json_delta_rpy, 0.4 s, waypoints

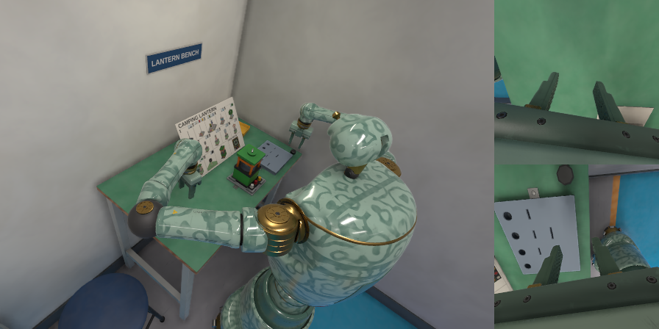R 527 -362 142, 0 0 -100, -86 -50 0, 46. L 460 292 145, 0 0 -100, 98 19 0, 54. Base. Camera -118 578 923, 53 -52 -67, -54 -82 20

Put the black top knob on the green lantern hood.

{"right": {"position": {"x": 45.2, "y": -80.1, "z": -64.8}}, "left": {"position": {"x": 0.2, "y": -0.3, "z": -0.1}}}
